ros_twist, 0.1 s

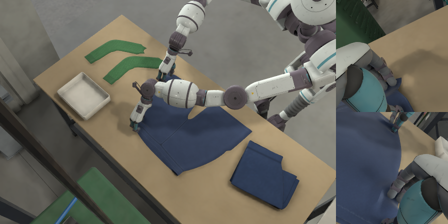R 707 -312 22, 0 0 -100, 90 43 0, 43, tips 21 26 153, 30 88 155, 6 90 155. L 973 -82 22, 1 0 -100, -76 -65 0, 42, tips 21 -28 153, 30 -89 154, 6 -91 154. Base. Camera 1100 779 1677, -16 -46 -88, -93 37 -2

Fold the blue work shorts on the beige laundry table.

right_twist: {linear: {x: 0.007, y: 0.005, z: 0.012}, angular: {x: 0.00, y: 0.00, z: 0.00}}
right_gripper: {position: 0.038}
right_thumb: {thumb_x: 0.000, thumb_y: 0.000, thumb_z: 0.000}
right_index: {index_x: 0.000, index_y: 0.000, index_z: 0.000}
right_middle: {middle_x: 0.000, middle_y: 0.000, middle_z: 0.000}
left_twist: {linear: {x: -0.009, y: -0.013, z: 0.001}, angular: {x: 0.00, y: 0.00, z: 0.00}}
left_gripper: {position: 0.037}
left_thumb: {thumb_x: 0.000, thumb_y: 0.000, thumb_z: 0.000}
left_index: {index_x: 0.000, index_y: 0.029, index_z: -0.005}
left_middle: {middle_x: 0.000, middle_y: 0.020, middle_z: 0.000}
cmd_vel: {linear: {x: 0.000, y: 0.000}, angular: {z: 0.00}}
